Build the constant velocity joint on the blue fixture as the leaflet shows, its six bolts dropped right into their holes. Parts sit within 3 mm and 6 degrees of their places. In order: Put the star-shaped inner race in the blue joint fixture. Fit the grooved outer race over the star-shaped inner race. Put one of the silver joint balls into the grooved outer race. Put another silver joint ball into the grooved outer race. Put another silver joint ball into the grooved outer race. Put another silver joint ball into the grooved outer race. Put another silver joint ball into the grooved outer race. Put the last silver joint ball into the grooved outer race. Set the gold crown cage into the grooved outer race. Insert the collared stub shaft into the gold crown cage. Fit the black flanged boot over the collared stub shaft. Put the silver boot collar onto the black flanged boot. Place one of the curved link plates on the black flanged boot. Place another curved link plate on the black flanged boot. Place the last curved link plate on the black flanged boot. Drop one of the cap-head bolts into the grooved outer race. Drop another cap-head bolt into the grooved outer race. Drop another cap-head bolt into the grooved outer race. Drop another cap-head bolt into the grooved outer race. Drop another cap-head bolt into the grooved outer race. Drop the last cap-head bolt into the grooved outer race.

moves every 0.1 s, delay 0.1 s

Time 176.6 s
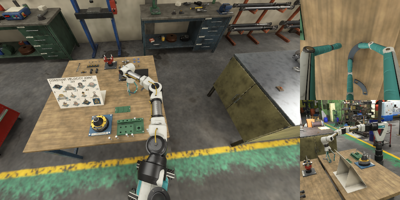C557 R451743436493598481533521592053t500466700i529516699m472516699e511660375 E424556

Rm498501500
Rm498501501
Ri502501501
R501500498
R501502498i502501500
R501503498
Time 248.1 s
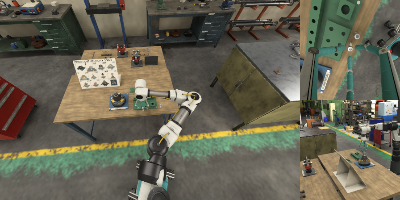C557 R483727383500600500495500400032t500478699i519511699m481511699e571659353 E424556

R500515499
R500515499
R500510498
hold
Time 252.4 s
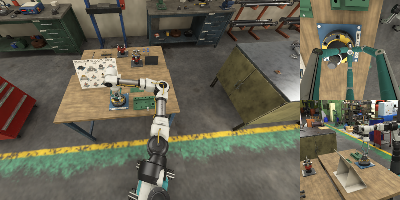C557 R429714398496600499461498408010t500489698i510506698m490506699e521655374 E424556

R501506499
R501506499
R501506499
R501506498
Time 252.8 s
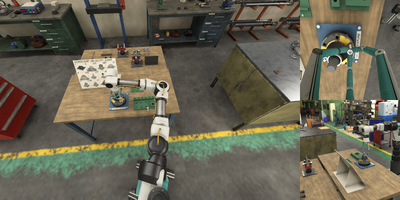C557 R429716398496600499461498408010t500489698i510506698m490506699e521655374 E424556

R501506498
R501506498
R501506499
R501506499
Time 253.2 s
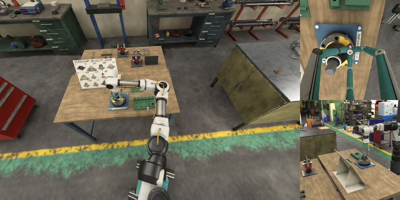C557 R430719398496600499461498408010t500489698i510506698m490506699e521656374 E424556

R501506499
R501505498
R501504498
Rt500515495m524488489
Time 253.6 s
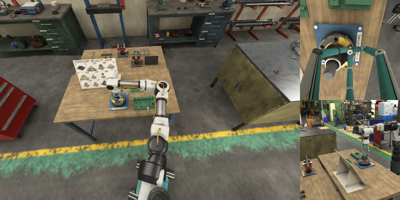C557 R430721398496600499461497408010t500489698i510506698m490506699e522656374 E424556

hold
hold
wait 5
Rt500508497i488493495m512494495
Rt500500499i500500501m500500501
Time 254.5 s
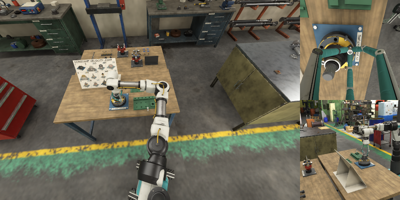C557 R430722398496600499461497408011t500488698i510506698m490506699e522656374 E424556

Rt500499500i501500500m499500500
R501498498t500499500i501501500m499501500
Rt500498500i501501499m499501499
Rt500497500i502501499m498501499
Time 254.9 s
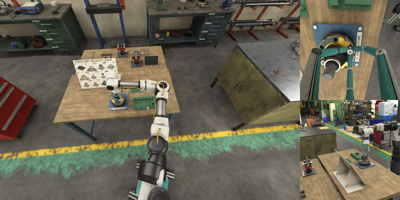C557 R430722398496600499461497408015t500486698i512508699m488507699e522656374 E424556

Rt500496500i503502500m497502500
R501498499t500497501i504502501m496502501
Rt500497501m496502501
Ri502501500
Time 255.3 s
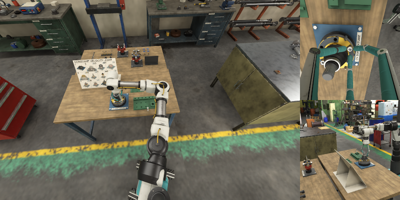C557 R430721398496600499461497408025t500481699i516510699m483510700e522656374 E424556

Rt500498501i502501500
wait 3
R506493497
R514488495t500498500i502501501m498501500
R529488492
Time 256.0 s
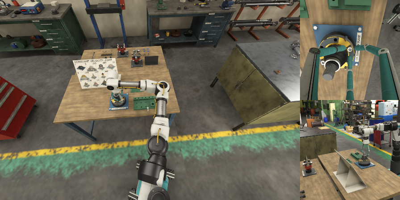C557 R431720398496600499461498408029t500479700i518511699m482510700e524656374 E424556

R543492489
R555497487501501499500i501500500
R561500485e556502485
R564502484500500498500e558505481
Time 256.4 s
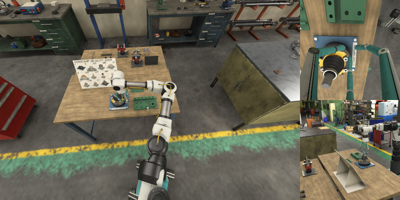C557 R446719394496600500460499408032t500478700i520511700m481511700e538655371 E424556

R565503484
R566504484
R566504484500500498500
R566503483e555502467
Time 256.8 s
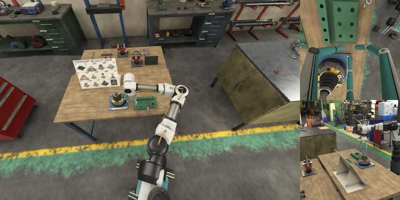C557 R467720390497600500460499408032t500478700i520511700m481511700e557657362 E424556

R565503484500500498500e554503464
R562504484e549504463
R558506485e545503462
R546510488e533502469
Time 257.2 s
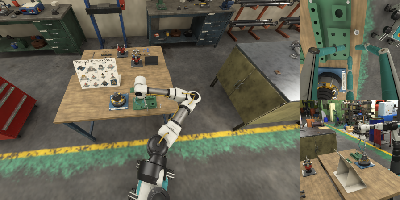C557 R487722385499600500460500408032t500478700i520511700m481511700e573658351 E424556

R532512492500500499500e522502478
R518510495
hold
hold
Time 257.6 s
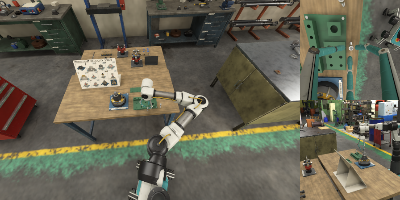C557 R495726383499600500460500408032t500478700i520511700m481511700e580658344 E424556

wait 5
R499499499
hold
hold
hold
R499505498
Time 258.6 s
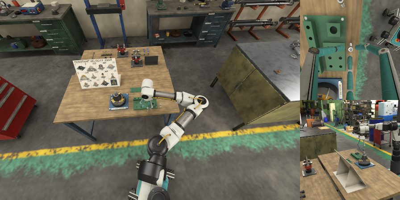C557 R495726383500600500460500408032t500478700i520511700m481511700e579658344 E424556

R498512498
R498516498
R498516498
R499510498
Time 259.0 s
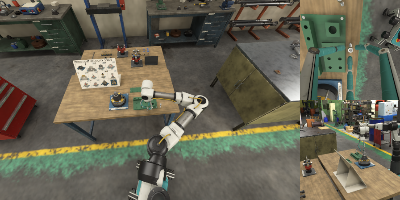C557 R495730383500600500460500408032t500478700i520511700m481511700e579658345 E424556

R500505498500500500500
hold
Rt500503500i497498500m503499500
Rt500509500i492495500m508496500
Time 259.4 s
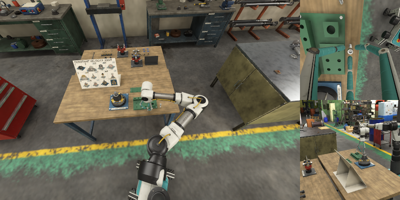C557 R495732383500600500460500408032t500478700i520511700m481511700e579657345 E424556

Rt500502499i498499499m502499499
Rt500507498i491495497m508495497
Rt500503500i497499500m502499500
Ri497499501m502499501
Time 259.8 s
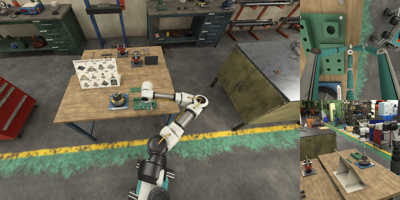C557 R495732383500600500460500408015t500486698i512507698m488507698e579657345 E424556

Rt500501500i498499500m502499500
Rt500508497i489493495m511493496
Rt500515494i480488491m519489491
Rt500516493i479488490m521488490
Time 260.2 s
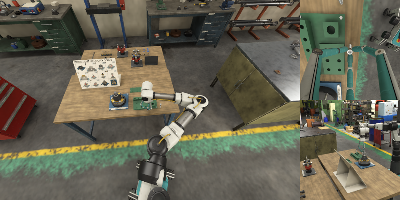C557 R495732383500600500460500408012t500488699i510506699m489506699e579657345 E424556

hold
hold
Rt500514495m519488491
Ri479488490
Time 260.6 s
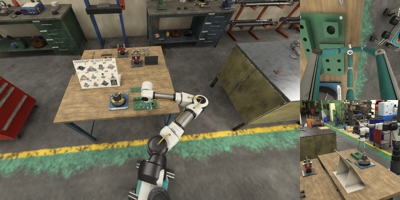C557 R495732383500600500460500408010t500489697i510506698m490506698e579657345 E424556

hold
hold
R498488500
R495476502e494502506
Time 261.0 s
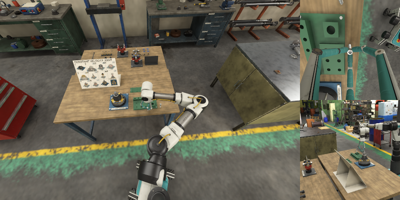C557 R495732383500600500460500408010t500489698i510506698m490506698e579657345 E424556

R484463508e484501516
R471458515e473500526
R456461523499500501500e457496537
R446469529e449498541
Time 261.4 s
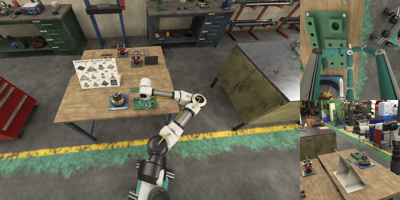C556 R489721386500600500460500408010t500489698i510506698m490506698e572657352 E424556

R440476532
R438481533
R437484533500500501500
R436485533
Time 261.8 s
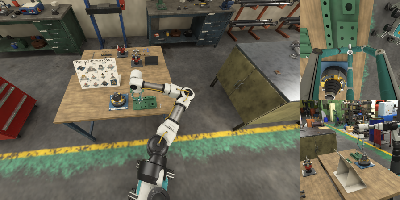C557 R470714397499600499460498408010t500489698i510506698m490506698e553656365 E424556

R437486534500500501500
R437486534500500501500
R437486534500500502500
R438487533
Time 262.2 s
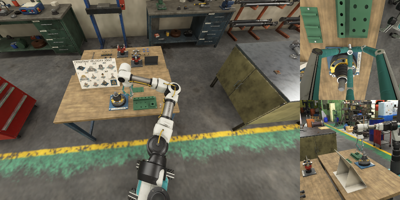C557 R450710408498600497460497408010t500489697i510506698m490506698e531655372 E424556

R441492531
R447500528t500513495i479489490m520488490
R461511520501500501500
R477518512
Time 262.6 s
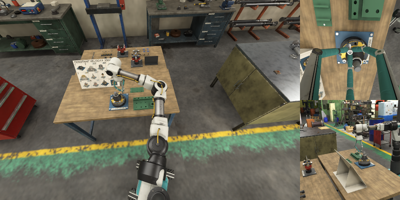C557 R431709419497600497460496408010t500488697i510506698m490506698e510655375 E424556

R490515505
hold
R500502499
hold
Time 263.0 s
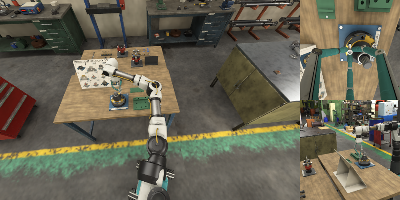C557 R427713421497600497460496408010t500488698i510506698m490506698e508656375 E424556

hold
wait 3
R501498498
hold
hold
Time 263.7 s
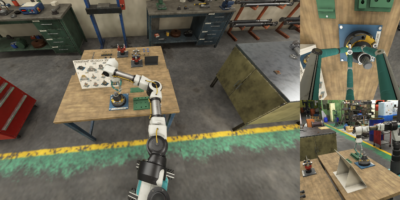C557 R427714421496600498460496408010t500488698i510506698m490506698e508656375 E424556

R502499498
R502500497
R503502497
R502504497
R502505498
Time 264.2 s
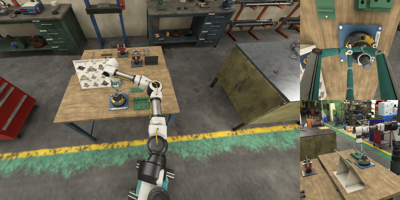C557 R427714421496600498460496408010t500488698i510506698m490506698e509656375 E424556

R501505498
R501505498
R501505498
R501505498
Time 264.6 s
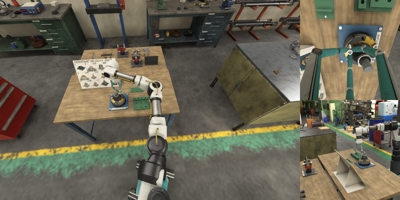C557 R428717421496600498460496408010t500488698i510506698m490506698e510656375 E424556

R501505499
R501505499
R501505498
R501505498
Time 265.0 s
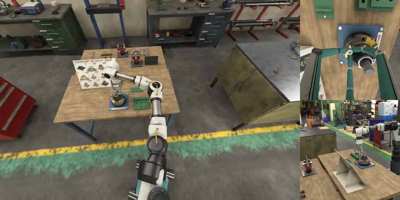C557 R428719421496600498460496408010t500488698i510506698m490506698e510657375 E424556

R501505498
R501505498
R501506498
R501505498
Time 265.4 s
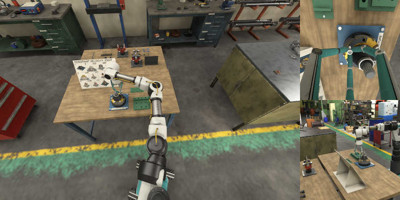C557 R428721421496600498460496408010t500488697i510506698m490506698e510657375 E424556

hold
hold
hold
hold
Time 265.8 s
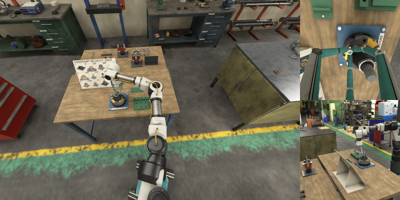C557 R428722421496600498460496408010t500488697i509506698m490506698e510657375 E424556

Rt500507498i490494496m511494496
Rt500501500i500500501m500500501
Rt500499500i501501500m499500500
Rt500498500m499500500
Rt500498500i501501499m499500499
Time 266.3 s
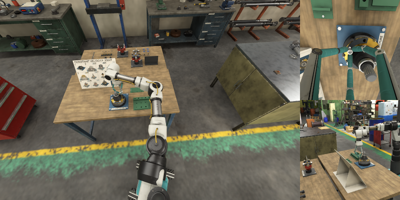C557 R428722421496600498460496408014t500486698i511507699m488507699e510657375 E424556

Rt500498500i502501500m498501500
Rt500498500i502501500
Rt500498500i504502500m497502500
Rt500497501i504502501m497502501
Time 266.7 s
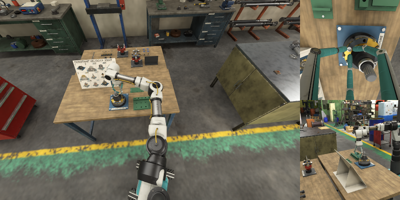C557 R428722421496600498460496408019t500484698i513508699m486508698e510657375 E424556

Rt500497501m497502501
Ri502501501
hold
Rt500499500
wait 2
R502488498
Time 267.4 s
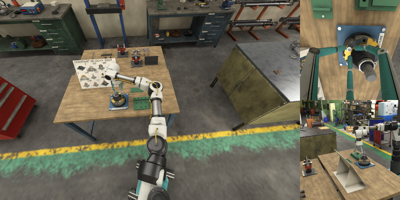C557 R428722421496600498460496408027t500480699i517510700m483510699e510657375 E424556

R506477497500501500500t500498501i502501500m498502500
R519468493500505500500
R534467489500508500500t500498500m498501500
R551476485500511499500
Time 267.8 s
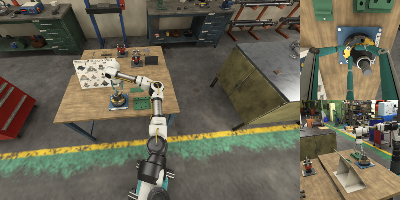C557 R432715419496600498457497410031t500478700i519511700m481511699e515656375 E424556

R561487482500512499500
R567497480500513499500e565500489
R568503479500514499500e566503485
R569507478499514499500e564505481
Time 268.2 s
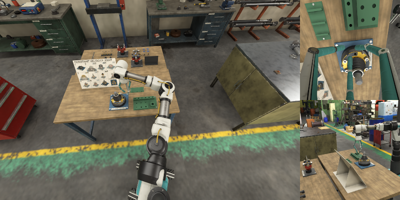C557 R452712414497600499444498417032t500477699i519511700m481511699e536655371 E424556

R569508478499514499500
R569509478499513499500
R569509478499513499500
R569508479499513499500
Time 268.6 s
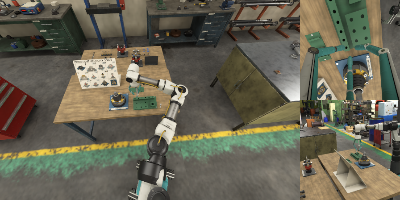C557 R474715407497600499432498426032t500477699i519511700m481511699e556656363 E424556

R569508479500514499500e554502464
R569508479500514499500e553504460
R569508479500513499500e549504458
R568508479500513499500e547503455
